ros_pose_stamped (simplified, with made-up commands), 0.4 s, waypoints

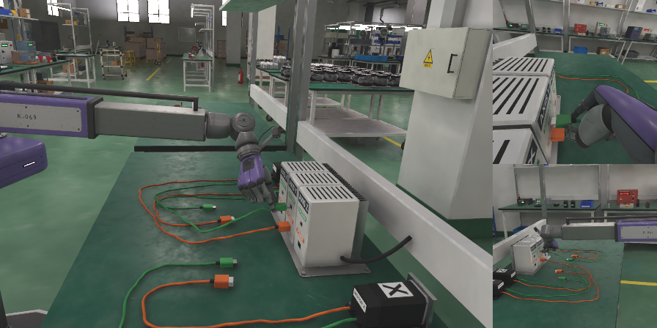R 863 150 103, 53 2 -85, -1 -100 -2, 0, tips 16 35 122, 16 64 122, 7 34 77, -8 30 70, -17 31 62. Base. Camera 996 -693 499, -23 92 -32, 97 25 4
pose: {position: {x: 0.8625, y: 0.1503, z: 0.1034}, orientation: {x: -0.962, y: 0.007, z: -0.274, w: 0.010}}
gripper: {position: 0.0000}
thumb: {thumb_x: 0.0156, thumb_y: 0.0354, thumb_z: 0.1225}
index: {index_x: 0.0158, index_y: 0.0636, index_z: 0.1225}
middle: {middle_x: 0.0068, middle_y: 0.0337, middle_z: 0.0768}
ring: {ring_x: -0.0080, ring_y: 0.0300, ring_z: 0.0698}
little: {little_x: -0.0173, little_y: 0.0306, little_z: 0.0619}
base: {forward: 0.0000, left: 0.0000, turn_left: 0.000}

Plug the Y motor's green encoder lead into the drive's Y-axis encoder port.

pose: {position: {x: 0.8705, y: 0.1542, z: 0.1037}, orientation: {x: -0.961, y: 0.030, z: -0.274, w: 0.003}}
thumb: {thumb_x: 0.0157, thumb_y: 0.0421, thumb_z: 0.1203}
index: {index_x: 0.0165, index_y: 0.0585, index_z: 0.1214}
middle: {middle_x: 0.0069, middle_y: 0.0338, middle_z: 0.0768}
ring: {ring_x: -0.0082, ring_y: 0.0300, ring_z: 0.0689}
little: {little_x: -0.0168, little_y: 0.0308, little_z: 0.0627}
base: {forward: 0.0000, left: 0.0007, turn_left: 0.000}
